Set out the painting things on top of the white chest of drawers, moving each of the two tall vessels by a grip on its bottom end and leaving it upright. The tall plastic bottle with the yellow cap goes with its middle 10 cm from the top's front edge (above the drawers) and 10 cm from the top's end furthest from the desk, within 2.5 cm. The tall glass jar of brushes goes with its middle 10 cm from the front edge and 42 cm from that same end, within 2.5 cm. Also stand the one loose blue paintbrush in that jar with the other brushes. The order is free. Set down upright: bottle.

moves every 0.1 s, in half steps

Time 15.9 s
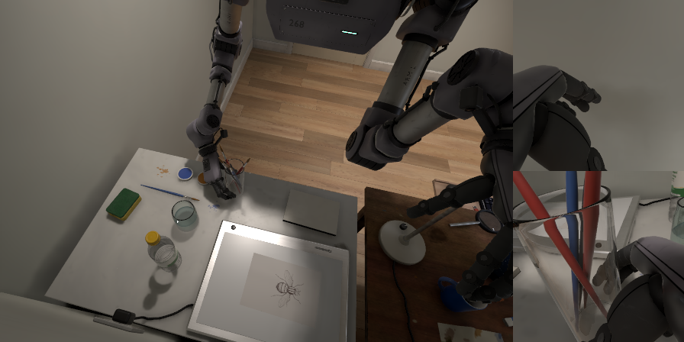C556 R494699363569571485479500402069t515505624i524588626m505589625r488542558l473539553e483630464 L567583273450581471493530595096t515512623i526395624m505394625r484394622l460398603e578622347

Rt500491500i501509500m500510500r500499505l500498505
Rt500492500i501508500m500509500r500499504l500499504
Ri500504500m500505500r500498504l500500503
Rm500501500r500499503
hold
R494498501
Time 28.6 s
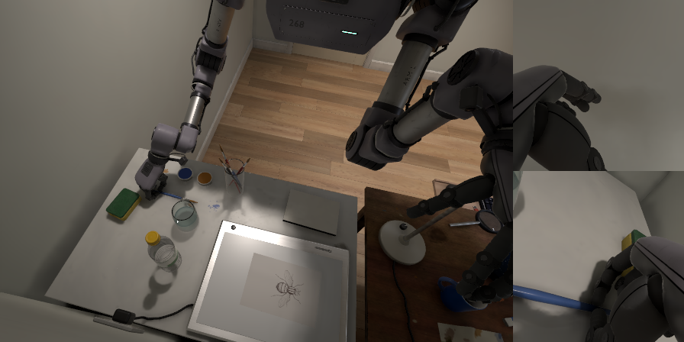C556 R426708358499600500441500419000t515535608i521553610m505545564r488542557l472539552e470634449 L567583273450581471493530595096t515512623i526395624m505394625r484394622l460398603e578622347

Rt500498500i500502500
Rt500494500i501507500m500500501r500500501l500500501
Rt500491500i501514500m500499505r500499505l500499504
Rt500491500i501514499m500500506r500498506l500498505
Rt501496500i501508500m500500506r500499506l500499505
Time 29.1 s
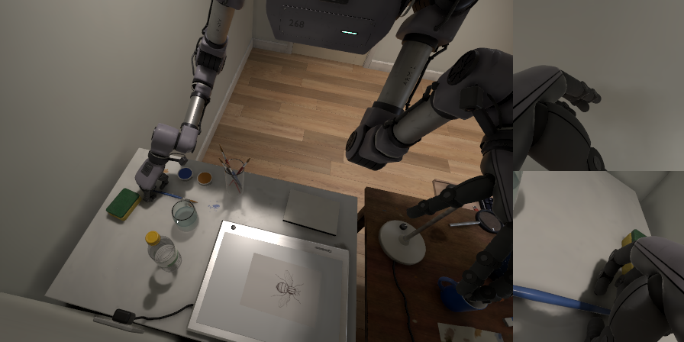C556 R426709358499600500441500419015t515526608i523567609m505544569r489540562l473538556e470634449 L567583273450581471493530595096t515512623i526395624m505394625r484394622l460398603e578622347

Ri500501500m500500505r500499504l500500504
Rt500501501m500499504r500500503l500500502
Rt500501500
hold
R502496502m500500501
R504488499l500500501
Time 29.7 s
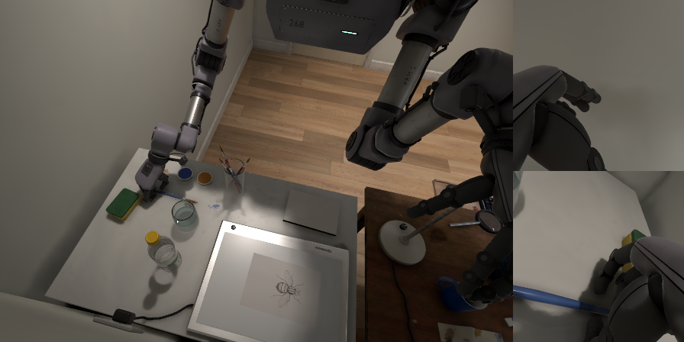C556 R426708358499600500441500419013t516526608i523567609m505543574r489540566l473538559e470634449 L567583273450581471493530595096t515512623i526395624m505394625r484394622l460398603e578622347

R517476495500498500500
R535464489498496500500
R556464483500494500500
R572468480500494500500
R573478476500494498500
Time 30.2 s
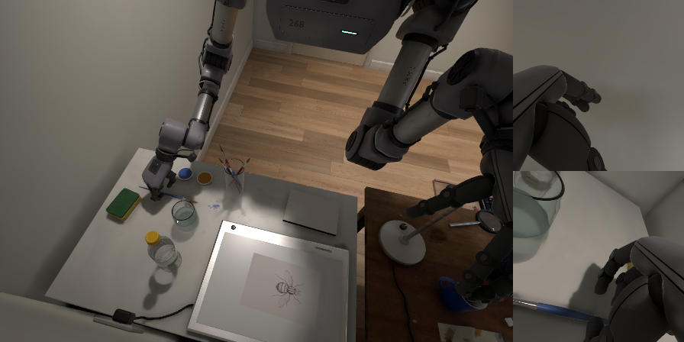C556 R437700355499600500444499417013t516527608i523567609m505543574r489540566l473538560e477635450 L567583273450581471493530595096t515512623i526395624m505394625r484394622l460398603e578622347

R562488482
R540496486500496500500
R525500493500496500500
hold
R502500500
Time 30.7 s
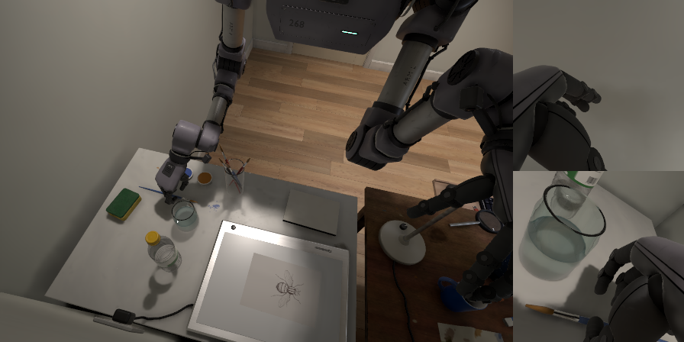C556 R447699352499600500447499415013t516527608i523567609m505543574r489540566l473538560e487638448 L567583273450581471493530595096t515512623i526395624m505394625r484394622l460398603e578622347

hold
hold
R502510498
R503520495
R505530495
R506534497
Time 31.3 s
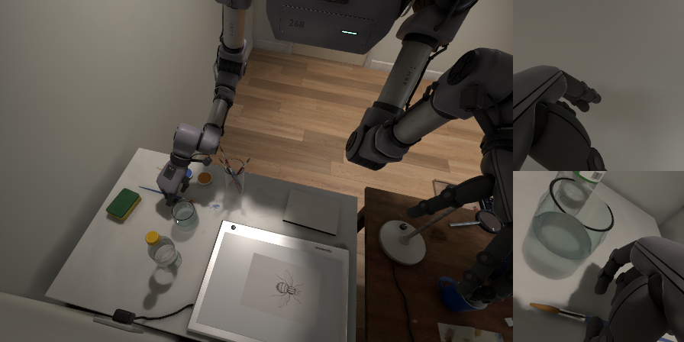C556 R447702351499600500447500415013t516527608i523567609m505543574r489540566l473538560e488638447 L567583273450581471493530595096t515512623i526395624m505394625r484394622l460398603e578622347

R504528499
R500518500
hold
hold
hold
R500502500
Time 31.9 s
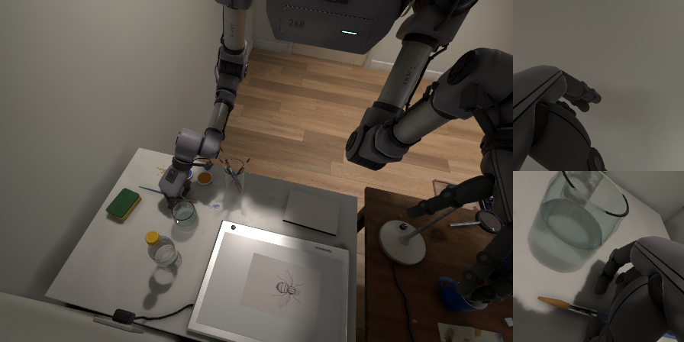C556 R448707351499600500447500415013t516527608i523567609m505543574r489540566l473538560e489639445 L567583273450581471493530595096t515512623i526395624m505394625r484394622l460398603e578622347

R500506500
R500510500
R500510500
R500510500
R500510500
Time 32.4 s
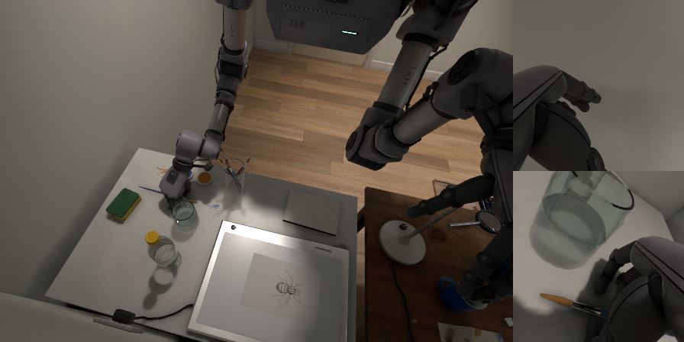C556 R448709351499600500447499415013t516527608i523566609m505543574r489540566l473538560e489639445 L567583273450581471493530595096t515512623i526395624m505394625r484394622l460398603e578622347

R500500500
Rt500503500i500498500m500500499l500500499
Rt500505499i499495499m500500497r500500497l500500497
R500500500t500506498i499494498
Rt500505499m500500497r500500497l500500497
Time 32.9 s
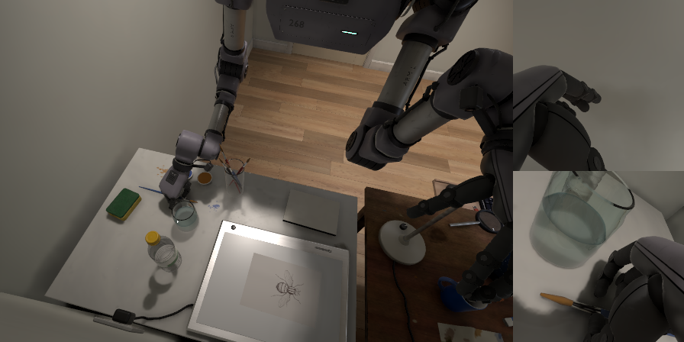C556 R448709351499600500447500415008t516530607i522563608m505543572r489540564l473538558e489639445 L567583273450581471493530595096t515512623i526395624m505394625r484394622l460398603e578622347

Rm500500497r500500497l500500498
Rt500494502i501506502m500500503r500500503l500500503
Rt500498502i500500502
Rt500502502i500497502r500500504
Ri500496501
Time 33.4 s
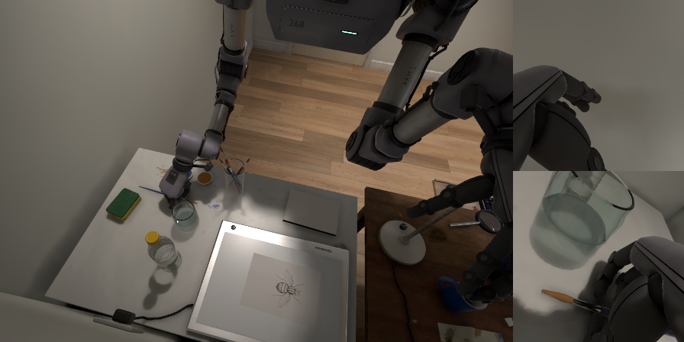C556 R448709351499600500447499415006t516531608i522561609m505543574r489540565l473538559e489639445 L567583273450581471493530595096t515512623i526395624m505394625r484394622l460398603e578622347

Rt500505500i500495500
Ri500495500
R500502500i500495500
Rt500502500i500495500
Rt500499500i500499500
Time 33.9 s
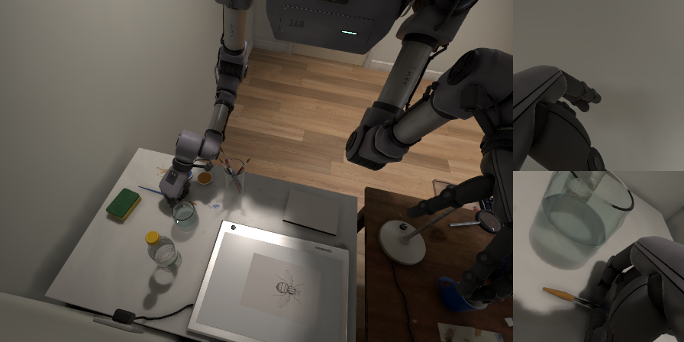C556 R448708351499600500447499415000t516536608i522554610m505543574r489540566l473538560e489639445 L567583273450581471493530595096t515512623i526395624m505394625r484394622l460398603e578622347

R500504502t500502498i500498498m500500499r500500499l500500499
Rt501505497i500496496m500500497r500500497l500500497
Ri500495497
R500500500t501506498m500500497r500500497l500500498
Rm500500497r500500497l500500498
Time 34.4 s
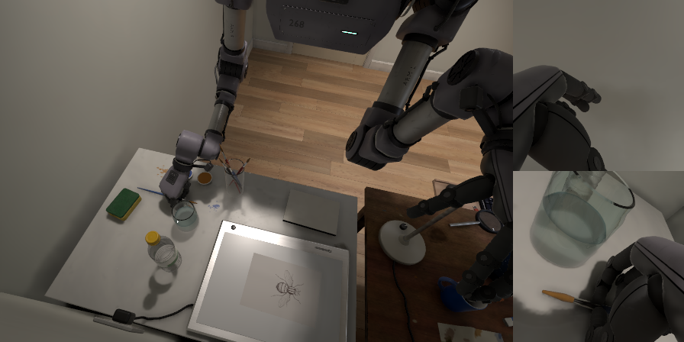C556 R448709351499600500447500415000t516537607i521553608m505543571r489540563l473538557e489639445 L567583273450581471493530595096t515512623i526395624m505394625r484394622l460398603e578622347

Ri500495498m500500497l500500498
Rm500500497r500500497l500500498
R500498500
R500496500m500500497r500501497l500501498
R500486500502500498500
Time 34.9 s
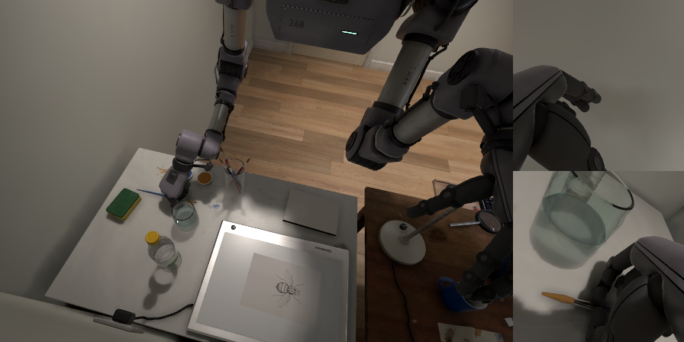C556 R448708351499600500447499415000t516537607i521553609m505544566r488540558l473538554e489639445 L567583273450581471493530595096t515512623i526395624m505394625r484394622l460398603e578622347

R500470502502498491500t501506498i500494497m500500497r500501498l500501498
R502454512503498481500
R509442527505496471500
R517434537507496464500m500501499r500501499l500501499
R526430542509496460500
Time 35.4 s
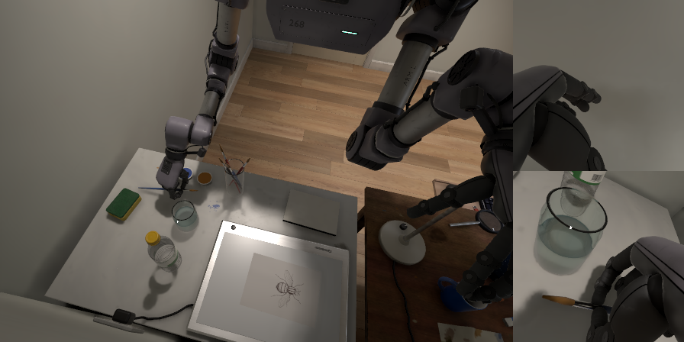C556 R450698355514599502449510415000t515537608i521553609m505544563r488541556l472539552e479635452 L567583273450581471493530595096t515512623i526395624m505394625r484394622l460398603e578622347

R532430541509496460500
R535430536509494460500
R538430529511492459500
R539432523511492459500
R540430517511490459500
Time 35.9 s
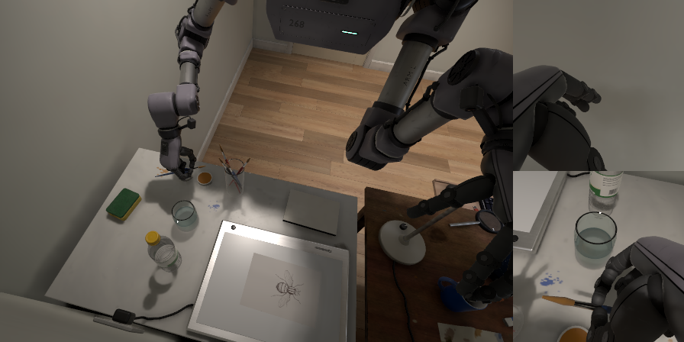C556 R460680364546588511460532414000t515537608i521553609m505544563r488542556l472540551e452620462 L567583273450581471493530595096t515512623i526395624m505394625r484394622l460398603e578622347

R537432511511490459500
R538430505511490459500
R536430499509490462500
R535430493509488460500
R535432489509488460500
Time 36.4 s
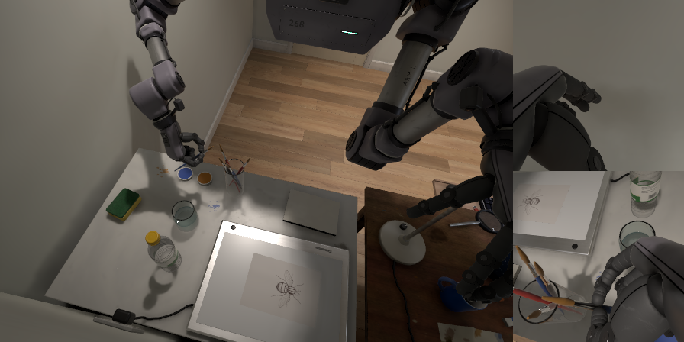C556 R471660367572564525485550415000t515537608i521553609m505544563r488542556l472540551e425596455 L567583273450581471493530595096t515512623i526395624m505394625r484394622l460398603e578622347

R532434486507490460500
R531434482505490460500
R527436481505490460500
R526436479505488460500
R526436479503488461500
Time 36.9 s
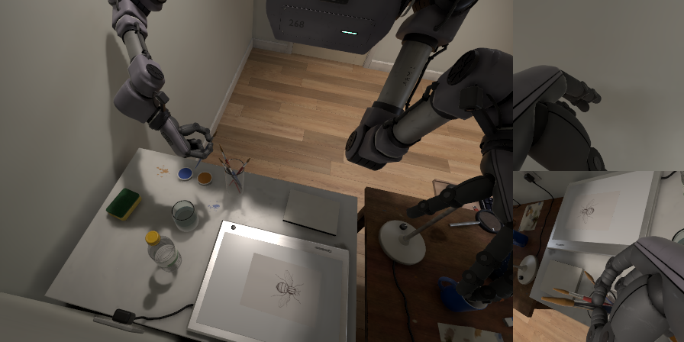C556 R479644364586538535509556417000t515537608i521553609m505544563r488542556l472540551e419592445 L567583273450581471493530595096t515512623i526395624m505394625r484394622l460398603e578622347

R525438479501490461500
R521442480500492459500
R519450484500492459500
R520458488499492462500
R519468492499492464500
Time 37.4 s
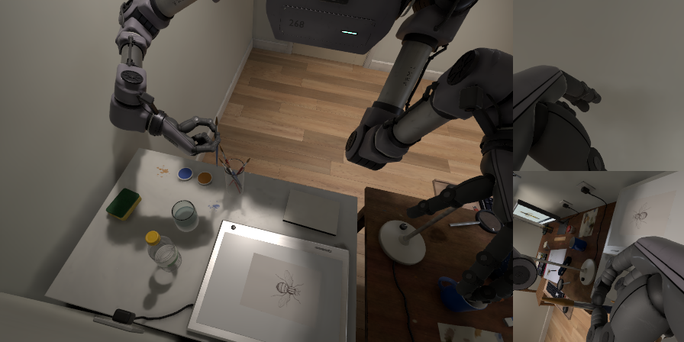C556 R486627359590504543536547420000t515537608i521553609m505544563r488542556l472540551e424603440 L567583273450581471493530595096t515512623i526395624m505394625r484394622l460398603e578622347

R515482495500494467500
R510494498499496476500
R506500501501498485500
R502502502501498494500
hold
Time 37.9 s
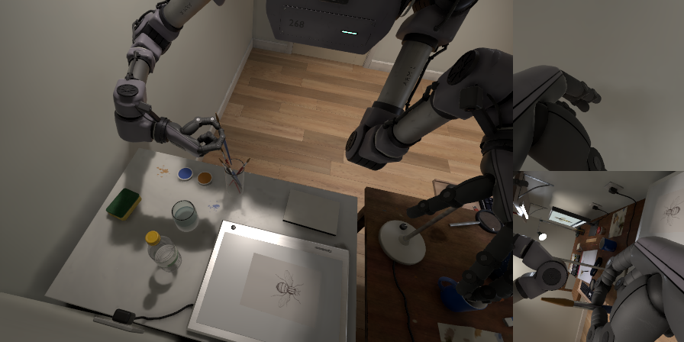C556 R488624359588487546547540421000t515537608i521553609m505544563r488542556l472540551e430612438 L567583273450581471493530595096t515512623i526395624m505394625r484394622l460398603e578622347

hold
hold
R497504496502500502500
R495512493507500505500
R491530487513500506500t503506497r500501500
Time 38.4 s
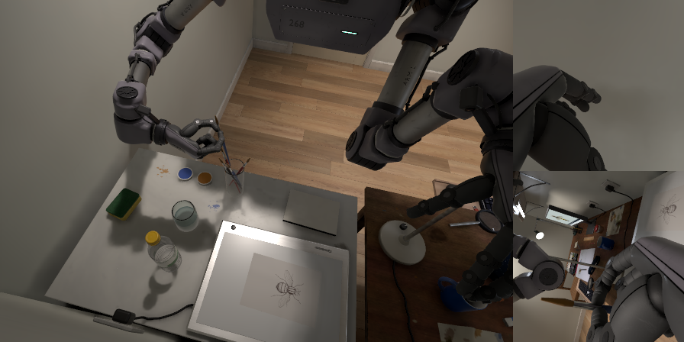C556 R488625358588488546547542422000t515537608i521553609m505544563r488542556l472540551e431613437 L567583273450581471493530595096t515512623i526395624m505394625r484394622l460398603e578622347

R490548488518502507500
R497564494
R505572505505500503500
R510574510
R510574510
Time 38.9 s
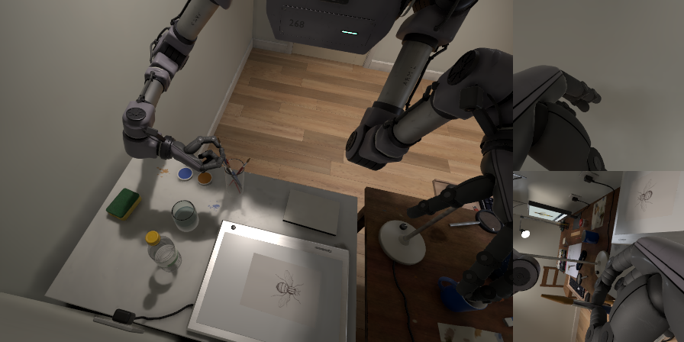C556 R488643358588486545545550426000t516537608i521553609m505544563r488543556l472540551e441623436 L567583273450581471493530595096t515512623i526395624m505394625r484394622l460398603e578622347

R510572510
R512572512
R510570512
R510564510
R507550507
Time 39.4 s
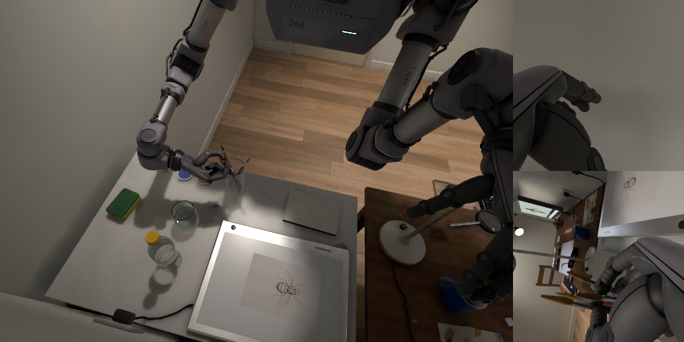C556 R491661361588486545545550426000t516537608i521553609m505544563r488543556l472540551e453631435 L567583273450581471493530595096t515512623i526395624m505394625r484394622l460398603e578622347

R505532505
R503520504
R500512502
hold
hold
hold
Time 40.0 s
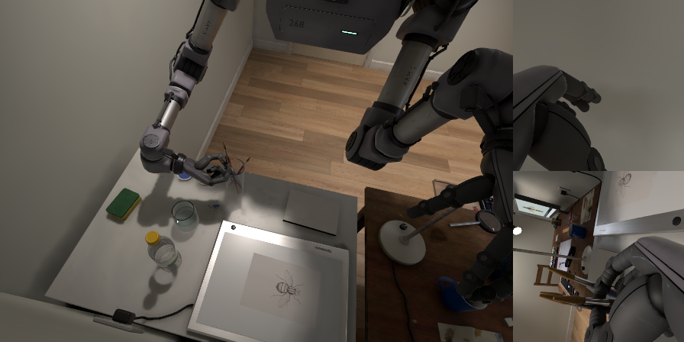C556 R491664361588487545545549426000t516537608i521553609m505544563r488543556l472540551e456633433 L567583273450581471493530595096t515512623i526395624m505394625r484394622l460398603e578622347

R500500500
hold
hold
hold
R500500500
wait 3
Rt501505498i500496498
Rt500501499i500499499
Rt500499500i500501500
hold
Rt500499500i500501500
Ri500501500
Rt500497500i500503500
Rt500493500i501509500m500499504r500498503l500499503
Rt500490500i501511500m500500506r500499505l500499504
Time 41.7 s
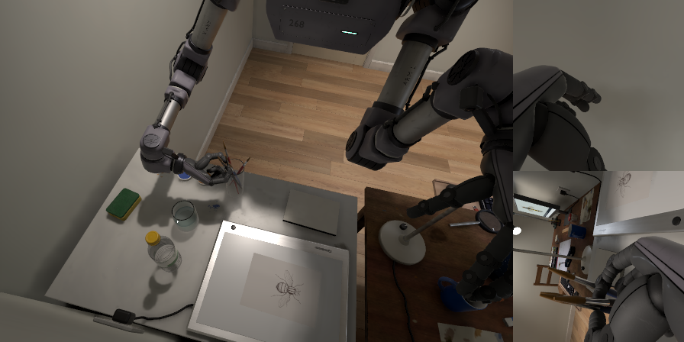C556 R491664361588487545545550426004t516532608i522558609m505544564r488543556l472540552e455633433 L567583273450581471493530595096t515512623i526395624m505394625r484394622l460398603e578622347

Rt500491501i501510500m500500506r500499505l500499505
Rt500496500m500500506r500499506l500499504
Rm500499505l500499504
R500498500r500499504
R500494500m500500502
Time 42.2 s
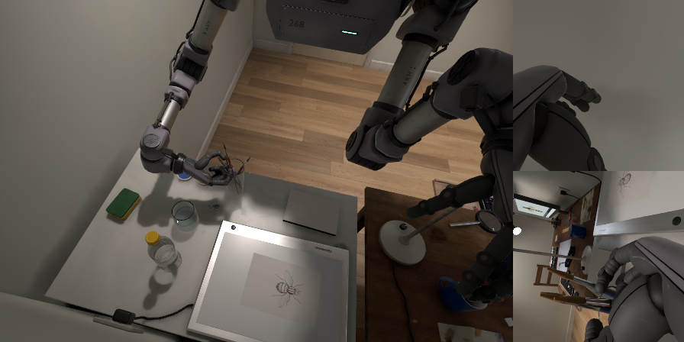C556 R491664361588487545545550426016t516525608i523568609m505543573r489541565l473538559e455632433 L567583273450581471493530595096t515512623i526395624m505394625r484394622l460398603e578622347

R498482500
R496456501
R491432498
R476420490
R458422482502500500500
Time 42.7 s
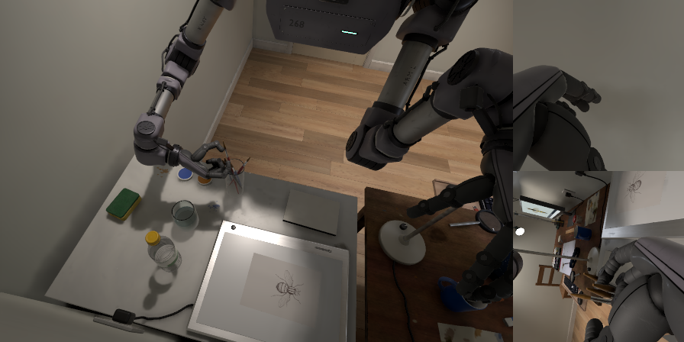C556 R489652360588487545545550426016t516525608i523568609m505543574r489540566l473538559e447627436 L567583273450581471493530595096t515512623i526395624m505394625r484394622l460398603e578622347

R439438469
R430454462
R443472470500500498500
R462480481
hold
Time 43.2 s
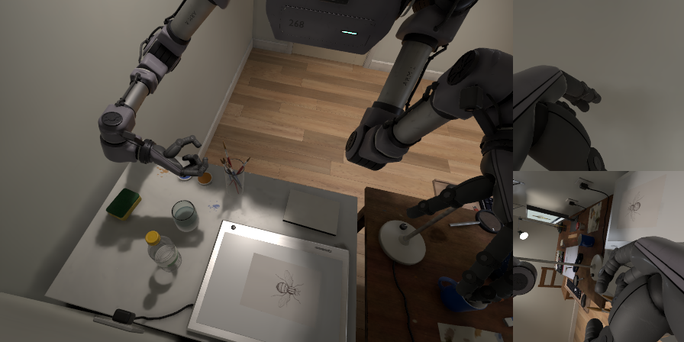C556 R475641353588487545545550426016t516525608i523568609m505543574r489540566l473538559e436620430 L567583273450581471493530595096t515512623i526395624m505394625r484394622l460398603e578622347

R495496497
R500500500
hold
Ri500501501
Rt500497505i500505507m500500506
Rt499487513i501517514m500503523
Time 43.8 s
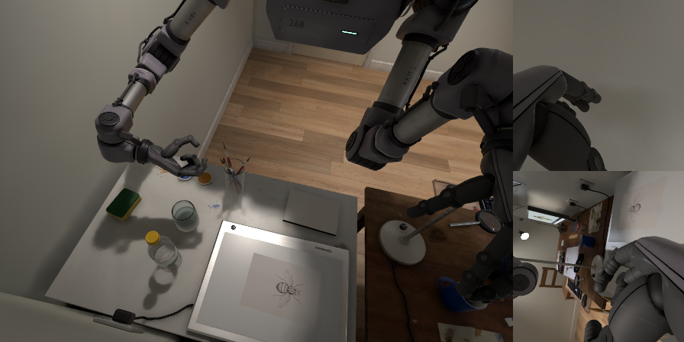C556 R474640353588487545545550426018t516524609i523570612m505543576r489540566l473538559e436620429 L567583273450581471493530595096t515512623i526395624m505394625r484394622l460398603e578622347

Rt499473515i502529514m500526543
Rt500469508i502528506m500551542
Ri501515501m500557524
Ri501507498m500534505
Rt500496499m500516499
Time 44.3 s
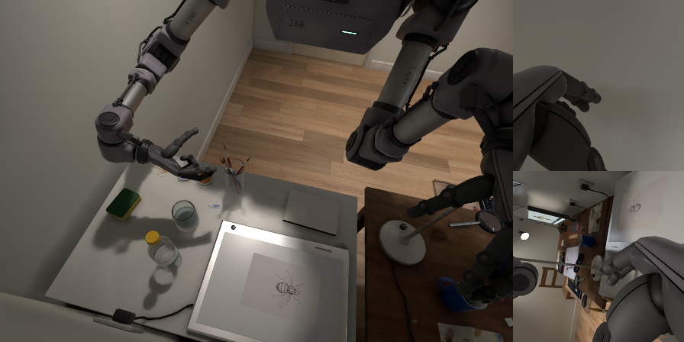C556 R474640353588487545545550426096t515490623i526604625m505601626r489540566l473538559e436620429 L567583273450581471493530595096t515512623i526395624m505394625r484394622l460398603e578622347

Rt500498500
hold
hold
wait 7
R497504496499504504500t500507502i500499500m500496500
R493508493496508509500i500497500m500494501
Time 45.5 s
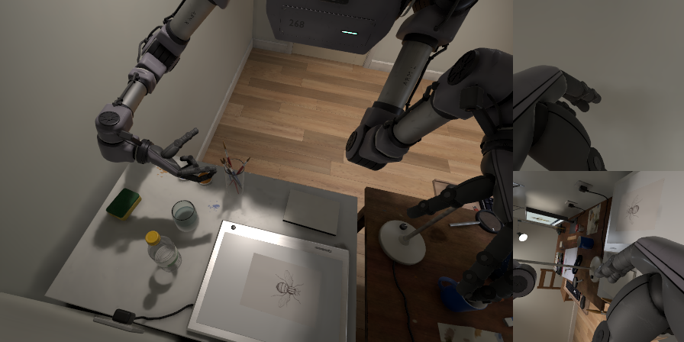C556 R474641352589489543543550425095t515491624i525599626m505604625r489540566l473538559e436620429 L567583273450581471493530595096t515512623i526395624m505394625r484394622l460398603e578622347

R483516487493514516500t500505501i500499499m500494500
R474526479492520520500t500504501i501505499m500499500
R466534470490522524500t500508501i501504499m500498500r500500498l500500498
R463538466491524526500t500499500i500504498m500499500r500499500l500500501
R461540465489524527500t500498500i500504499r500500501l500500501
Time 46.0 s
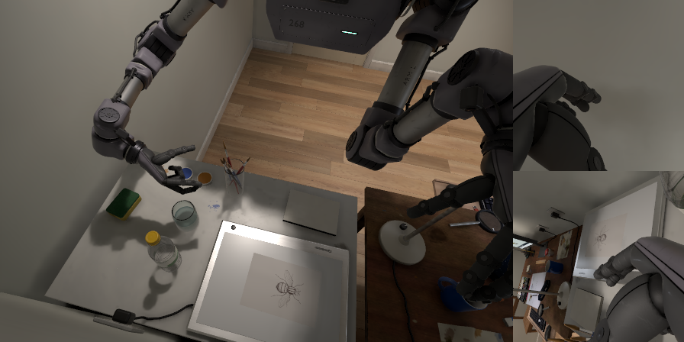C556 R467649345596510527519550415087t515496625i525598627m505599625r489540565l473538559e433617432 L567583273450581471493530595096t515512623i526395624m505394625r484394622l460398603e578622347

R459542465489526527500t500502500i500502499m500497500r500501500l500500501
R456542464489526529500t500499499i500503499m500499500r500500501
R459542465489526529500t500498499i500503499
R459540465489526527500i500499499m500502500
R459540465489526527500i500499500
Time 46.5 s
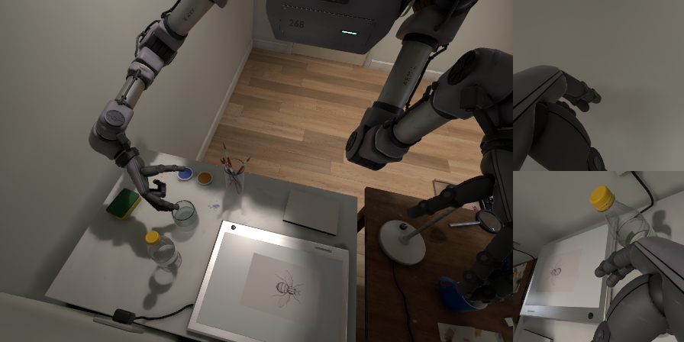C556 R455661335594534503488542410090t515495624i525600625m505599625r489540567l473538559e434617433 L567583273450581471493530595096t515512623i526395624m505394625r484394622l460398603e578622347

R456542464489526527500i500498500m500501500
R458542463489524527500
R460544461489526527500
R462542460489526527500
R464544460489526527500
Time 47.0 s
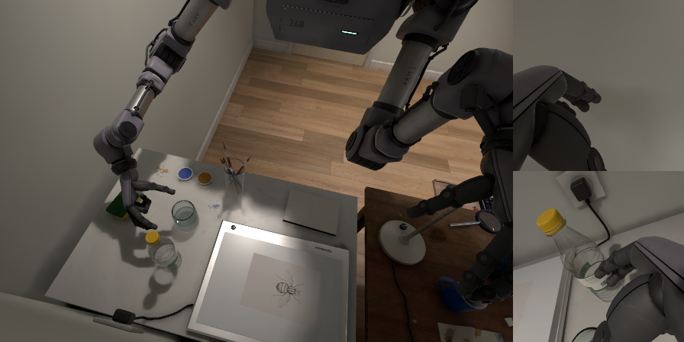C556 R444672324582554480460527412090t515494624i525599626m505599625r489540567l473538559e440623432 L567583273450581471493530595096t515512623i526395624m505394625r484394622l460398603e578622347

R466544460489526529500
R472542459489526529500
R476542460489526527500
R487542462490526524500
R496540466492524524500
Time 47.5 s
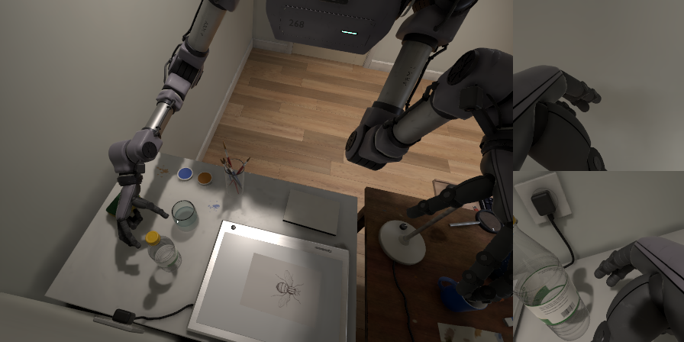C556 R437684313561568459438507422090t515494624i525599626m505599625r489540567l473538559e453632427 L567583273450581471493530595096t515512623i526395624m505394625r484394622l460398603e578622347

R505530475494518520500
R509518484494510511500
R505508493497506505500
hold
hold
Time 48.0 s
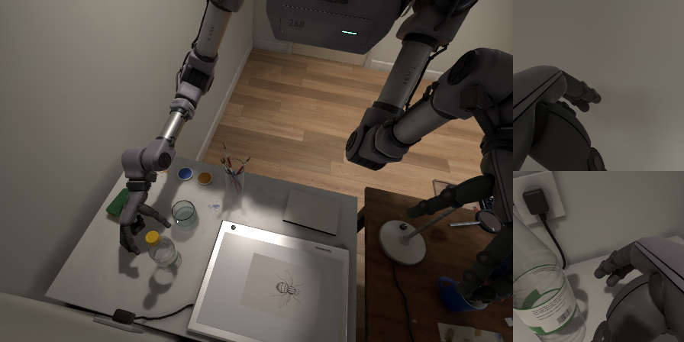C556 R438687310553570452433500426090t515494624i525599626m505599625r489540567l473538559e461636425 L567583273450581471493530595096t515512623i526395624m505394625r484394622l460398603e578622347

hold
R507512493t500502500i500499500m500498500
R515524481t500503500i500498500m500499500
R529542462t500505501m500498500r500500499
R539552448t500501500
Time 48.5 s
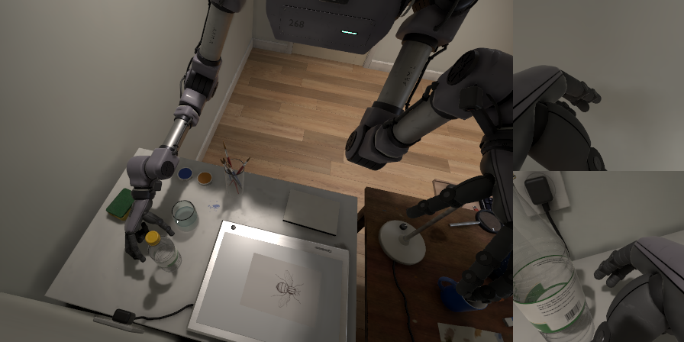C556 R440692306553570452433500426085t515498625i525597626m505598625r489540566l473538559e465638419 L567583273450581471493530595096t515512623i526395624m505394625r484394622l460398603e578622347

R543548449m500499500
R537534458500500502500t500504500i500498500m500498500
R526520475t500500499i500499500
R513510485t500501500
Rt500499500i500499500m500499500
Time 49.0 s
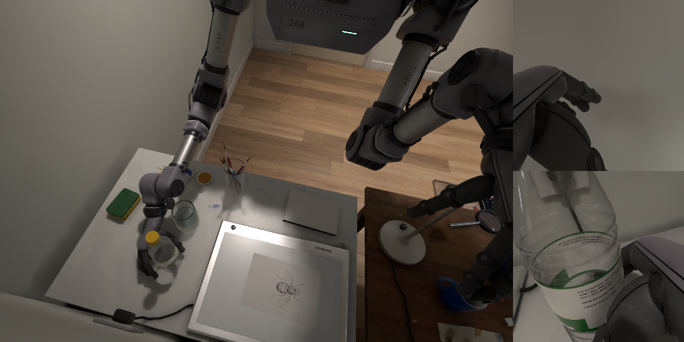C556 R449700297552571453433500426081t515499624i525596626m505596625r489540566l473538559e473639408 L567583273450581471493530595096t515512623i526395624m505394625r484394622l460398603e578622347

hold
R500500500
hold
Rt500501500i500499500m500498500
Rt500505500i500496500m500495500
Rt500508500i499492500m500492500
Rt500510500i499490500m500490500
Rt500511500i499490500m500489500
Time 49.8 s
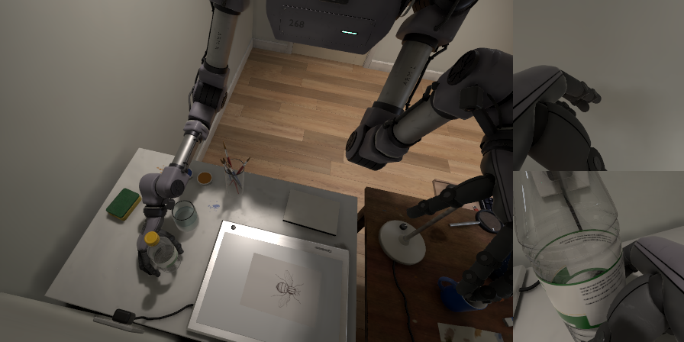C556 R449700297552571453433500426065t515507625i524586626m505587625r489540566l473538559e473639408 L567583273450581471493530595096t515512623i526395624m505394625r484394622l460398603e578622347

Rt500510500i499490500m500490500
Rt500510499i500496499m500495499l500500499
Rt502528495i499490499m500488497r500500497l500500497
Rt504544487i499482497m500480494
Rt503544487i498480497m500478494r500500497l500500498
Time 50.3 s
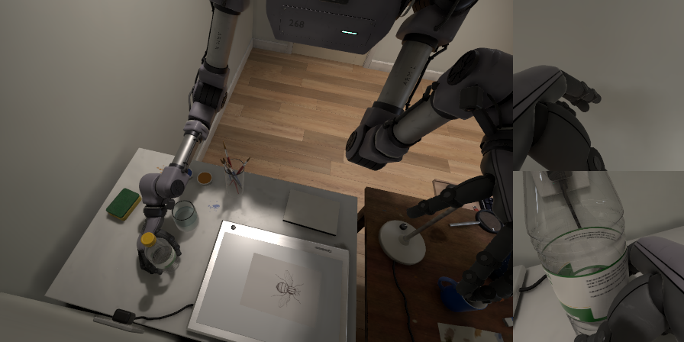C556 R449700297552571453433500426052t515514624i524580625m505583625r489540563l473538557e473639408 L567583273450581471493530595096t515512623i526395624m505394625r484394622l460398603e578622347

Rt504545485i498475495m500473492r500500497l500500498
Rl500500498
R500498500t504540488i498479496m500475493r500500497l500500498
R500494500500502500500t504534491i499483497m500481495r500501497l500501498
R500488502500506500500t503527494i499488498m500484496l500501498
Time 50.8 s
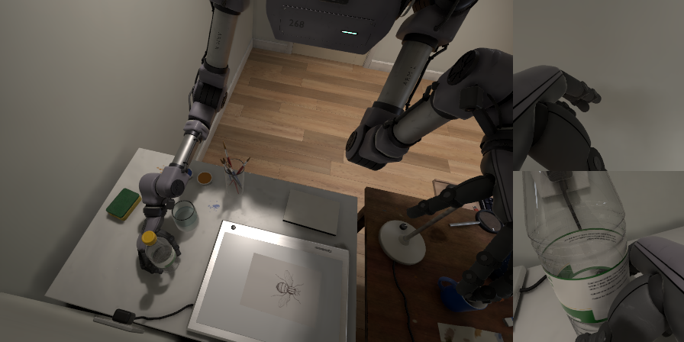C556 R449699297552571452432500426051t514514624i523578625m505581625r489540559l473538554e473639408 L567583273450581471493530595096t515512623i526395624m505394625r484394622l460398603e578622347

R497474507500512500500t503521497i499491499m500488498r500501498l500501498
R494462513500520500500t502517498i500493499m500490498r500501498l500501498
R488456525500530500500t502515498i500494499m500491498
R482456536500536500500t501519497i500493499m500489498r500501499l500501499
R478464545500536500500t502528495i499489499m500485497r500501500
